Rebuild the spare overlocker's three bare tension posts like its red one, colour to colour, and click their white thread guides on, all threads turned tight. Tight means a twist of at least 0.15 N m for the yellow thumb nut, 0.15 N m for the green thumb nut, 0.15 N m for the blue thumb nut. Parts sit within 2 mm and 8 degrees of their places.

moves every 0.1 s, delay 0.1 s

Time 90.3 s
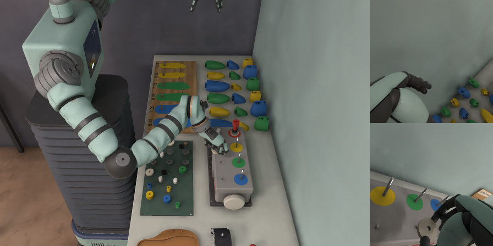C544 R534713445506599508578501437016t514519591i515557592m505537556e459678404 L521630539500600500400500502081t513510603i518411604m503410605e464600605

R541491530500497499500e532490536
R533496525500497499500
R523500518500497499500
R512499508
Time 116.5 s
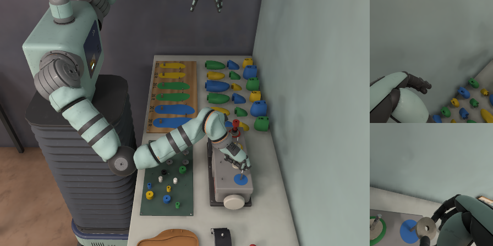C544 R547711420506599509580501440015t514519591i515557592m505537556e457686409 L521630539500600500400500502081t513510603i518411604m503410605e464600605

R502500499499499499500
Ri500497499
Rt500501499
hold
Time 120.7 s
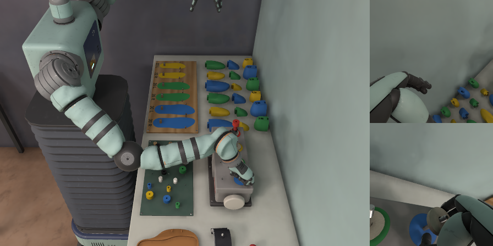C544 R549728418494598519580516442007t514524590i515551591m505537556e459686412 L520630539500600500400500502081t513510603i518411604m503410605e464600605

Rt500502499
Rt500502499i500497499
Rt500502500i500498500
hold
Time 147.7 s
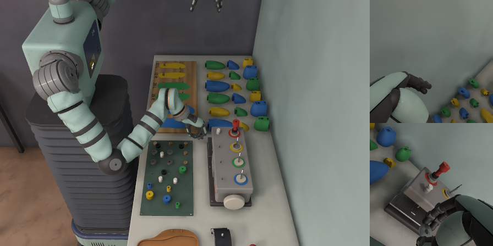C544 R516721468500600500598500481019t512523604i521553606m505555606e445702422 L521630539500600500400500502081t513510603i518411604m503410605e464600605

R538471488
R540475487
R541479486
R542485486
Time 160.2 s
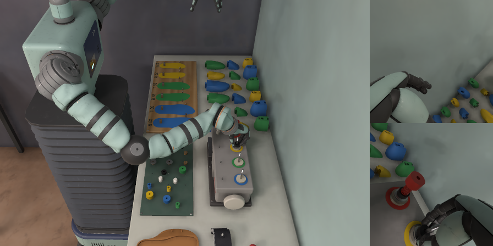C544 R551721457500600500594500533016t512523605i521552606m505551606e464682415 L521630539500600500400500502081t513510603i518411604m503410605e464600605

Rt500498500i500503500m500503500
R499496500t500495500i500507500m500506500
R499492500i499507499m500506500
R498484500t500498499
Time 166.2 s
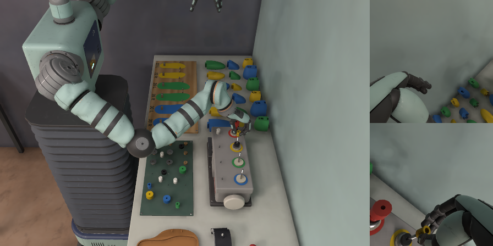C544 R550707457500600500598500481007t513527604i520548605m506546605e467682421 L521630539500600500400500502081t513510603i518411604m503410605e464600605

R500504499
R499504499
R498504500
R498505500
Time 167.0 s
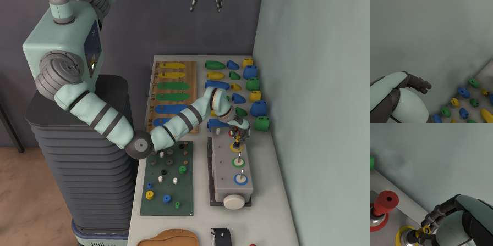C544 R551715457500600500598500481007t513527604i520548605m506546605e465684422 L521630539500600500400500502081t513510603i518411604m503410605e464600605

R498506499
R498501500
hold
R499498500
Rt500505499i500498500m500498499
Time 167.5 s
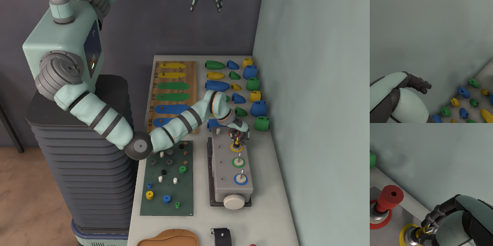C544 R550717456500600500598500481007t513527604i520548605m506546605e465685422 L521630539500600500400500502081t513510603i518411604m503410605e464600605

Rt500502500i500499500m500499500
R499499500t500499500i500501500m500501500
Rt500499500m500501500
Rt500498500i500502500m500502500
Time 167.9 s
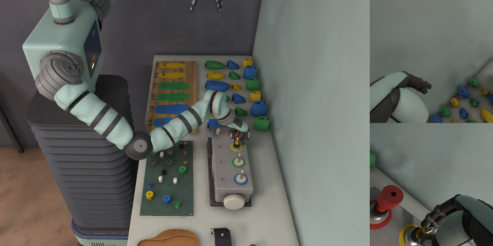C544 R551717456500600500598500481009t512526605i520549606m506547606e465685422 L521630539500600500400500502081t513510603i518411604m503410605e464600605

Rt500497500i500503500m500503500
Rt500494500i500507500m500508500
R499496500t500490500i500512500m500514500
R499492500t500488500i500514500m500515500
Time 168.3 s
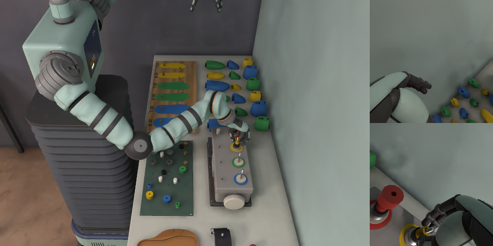C544 R551717457500600500598500481019t512522605i520553606m506552606e465685422 L521630539500600500400500502081t513510603i518411604m503410605e464600605

R499483500t500492500
R496476498t500497500
R482479492
R467487486e483508477
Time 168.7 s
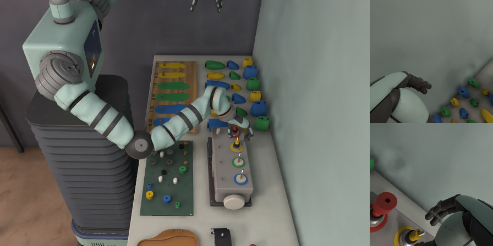C544 R549710456500600500598500481040t512513605i520565606m506565606e464685419 L521630539500600500400500502081t513510603i518411604m503410605e464600605

R458499481
R454511478
R452517477
R452519478
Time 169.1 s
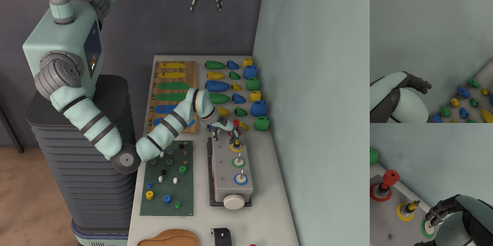C544 R531712448501600500598499481040t512513605i520566606m506565606e449691407 L521630539500600500400500502081t513510603i518411604m503410605e464600605

R453519479
R453519479
R453520479
R452520479
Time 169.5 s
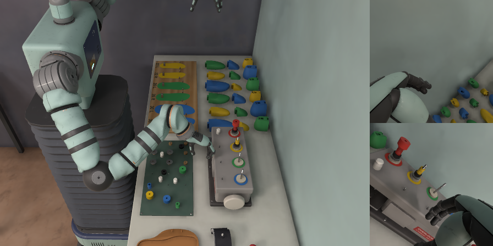C544 R511720438501600500598499481040t512513605i520566606m506565606e428695396 L521630539500600500400500502081t513510603i518411604m503410605e464600605

R452519479
R453519479
R453519480e449483482
R454520480
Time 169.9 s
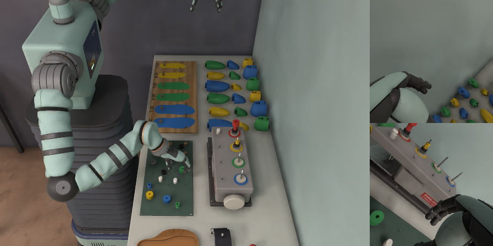C544 R490729429500600500598500481040t512513605i520566606m506565606e404691387 L521630539500600500400500502081t513510603i518411604m503410605e464600605

R456524480
R461527483
R472526488
R484522494
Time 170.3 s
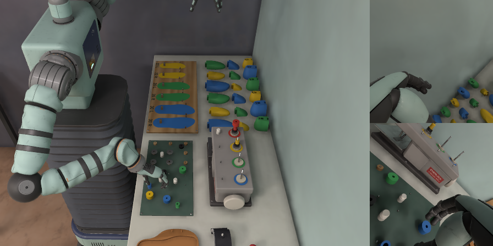C544 R472741421500600500598500481040t512513605i520566606m506565606e386684385 L520630539500600500400500502081t513510603i518411604m503410605e464600605

R493512498
R498503499
hold
hold
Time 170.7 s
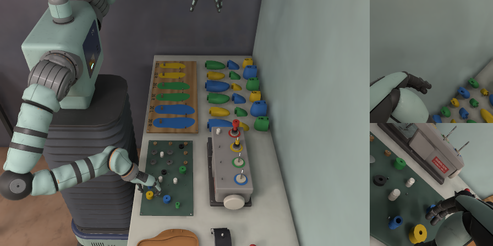C544 R469746420500600500598500481040t512513605i520566606m506565606e384684386 L521630539500600500400500502081t513510603i518411604m503410605e464600605

hold
R499498501
hold
R500497501
hold
R499498501
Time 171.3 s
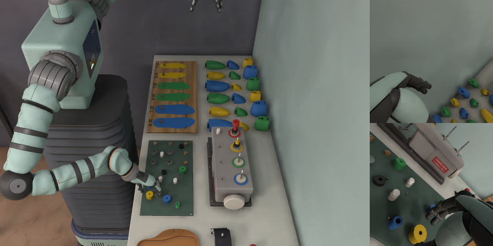C544 R469745420500600500598500481040t512513605i520566606m506565606e385684386 L521630539500600500400500502081t513510603i518411604m503410605e464600605

hold
hold
R499508500t501507500i500494500m500494500
R499517500
R499511501t500507500i500493500m500494500
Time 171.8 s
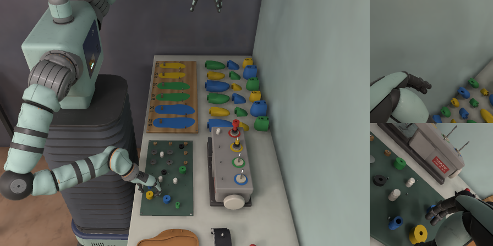C544 R469748420500600500598500481034t513516605i520563606m506563606e385686387 L521630539500600500400500502081t513510603i518411604m503410605e464600605

R499502501t500506500i500493500m500494500
Rt500505500i500493500m500494500
Rt500505500i500493500m500494500
Rt500501499i499497499m500498499
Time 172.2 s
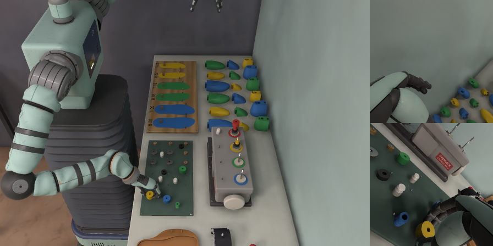C544 R469750420500600500598500481022t513522605i521556606m506556606e384687388 L521630539500600500400500502081t513510603i518411604m503410605e464600605

R499497500t500507498i499497499m499497499
R499487500t501513496i499495498m499496497
R501476502500499500500t502516496i499493498m499494498e505490490
R512468507500496500500
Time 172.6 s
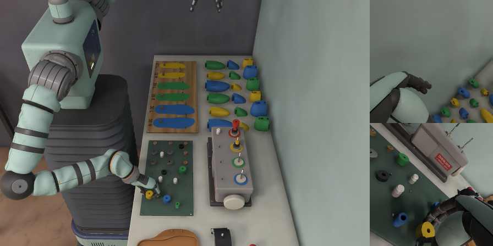C544 R469747420500600500598500481019t513523604i520554606m505555605e385684386 L521630539500600500400500502081t513510603i518411604m503410605e464600605

R525464512500492500500m500493498
R535466517500489500500t501514496
R540471520500487500500
R542474520500485500500
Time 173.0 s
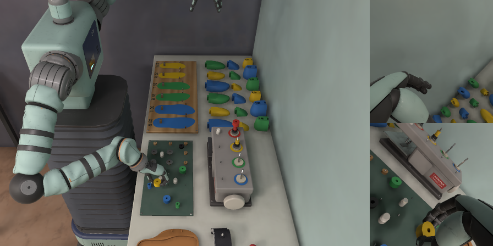C544 R482733426500600500600500494019t513523604i520554606m505555605e402683382 L521630539500600500400500502081t513510603i518411604m503410605e464600605

R543475520500484500500
R542475521500483500500
R542475521501482499500
R542475521501481499500
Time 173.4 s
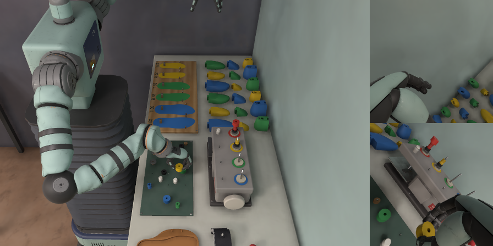C544 R501723434499600499598501519019t513523604i520554606m505555606e424680382 L521630539500600500400500502081t513510603i518411604m503410605e464600605

R542476521500481500500
R543476520500481500500
R543477520501482499500
R543479521501483499500
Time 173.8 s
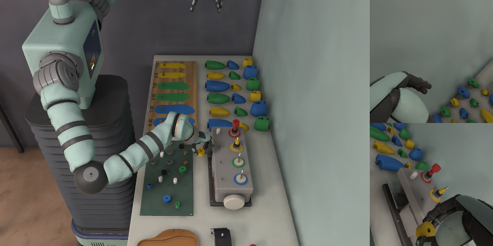C544 R521713443499600499588501547019t513523604i520554606m505555606e445675389 L521630539500600500400500502081t513510603i518411604m503410605e464600605

R544482522500483500500
R545488522500484499500
R544493521500486499500
R535497518500489499500
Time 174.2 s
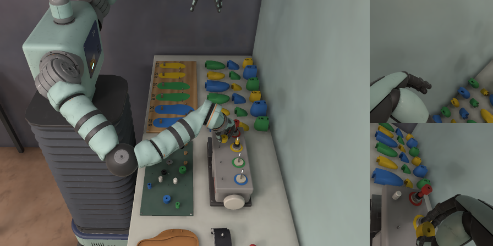C544 R541707452499600500574501568019t513523604i520554606m505555606e464671404 L521630539500600500400500502081t513510603i518411604m503410605e464600605

R524501513500491499500
R511501506500495499500
R502500501
hold
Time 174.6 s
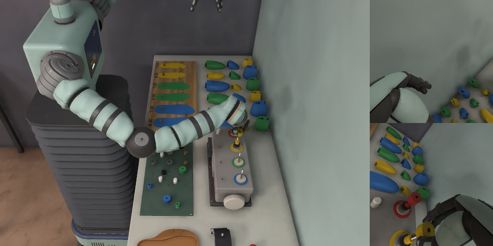C544 R551707457500600500566500575019t513523604i520554606m505555606e470670411 L521630539500600500400500502081t513510603i518411604m503410605e464600605

hold
hold
hold
R499499500
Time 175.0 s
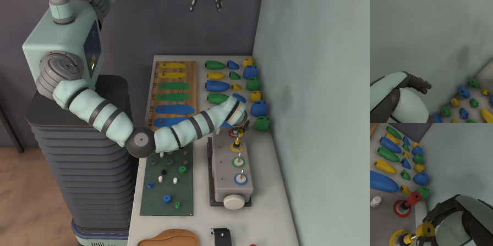C544 R550707457500600500566500575019t513523604i520554606m505555606e470670411 L521630539500600500400500502081t513510603i518411604m503410605e464600605

R498499499
hold
hold
hold
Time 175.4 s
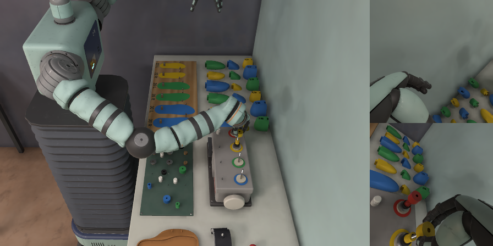C544 R550707457500600500566500575019t513523604i520554606m505555606e469670411 L521630539500600500400500502081t513510603i518411604m503410605e464600605

hold
R498501501
R498504501
R498504500
R498503500
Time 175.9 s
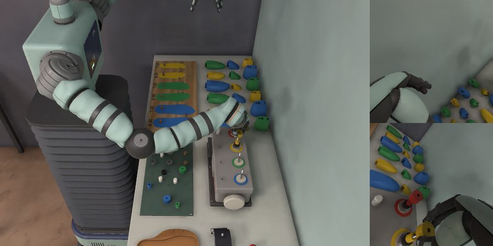C544 R550709457500600500566500575019t513523604i520554606m505555606e469671411 L521630539500600500400500502081t513510603i518411604m503410605e464600605

R499504501
R499504500
R498503500
R498502500
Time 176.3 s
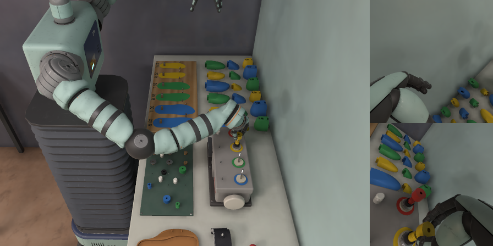C544 R550711457500600500566500575019t513523604i520554606m505555606e469672411 L521630539500600500400500502081t513510603i518411604m503410605e464600605

R499501500
hold
hold
hold
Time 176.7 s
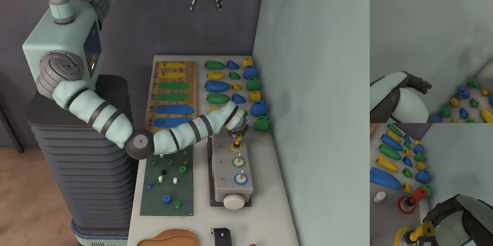C544 R550712457500600500566500575019t513523604i520554606m505555605e469672412 L520630539500600500400500502081t513510603i518411604m503410605e464600605

R499499500500505500500t500510497i499494498m500495498
R499499500500511500500t500504499i500498499m500498499
R499499500500513500500t500499500i500501500m500501500
R499499500500513500500t501499500i500502500
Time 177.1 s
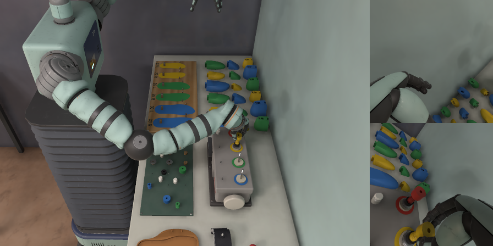C544 R550712457500600500574500568020t512522604i521554605m505556605e468672410 L521630539500600500400500502081t513510603i518411604m503410605e464600605

R499499500500511500500t501499500i500502500m500502500
R499499500500508500500t501498500i500503500m500503500
Rt500495500i500507500m500506500
R500498500t500490500i500511500m500510500
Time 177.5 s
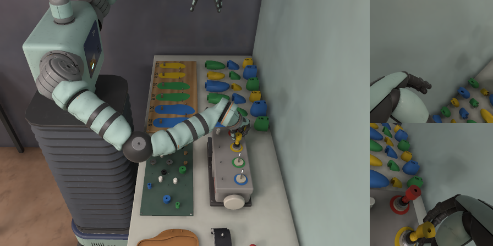C544 R550712457500600500583500556025t513520605i521557605m505558605e467673409 L521630539500600500400500502081t513510603i518411604m503410605e464600605

R502498502t500485500i499515500m500514500
R504498504t500483500i499516500m500516500
R505498505t500488500
R506498507
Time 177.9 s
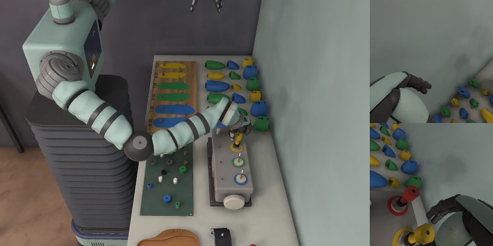C544 R552712458500600500583500556057t512504605i520574606m506574606e469672412 L521630539500600500400500502081t513510603i518411604m503410605e464600605

R507499512
R507498516
R508498516
R509498513
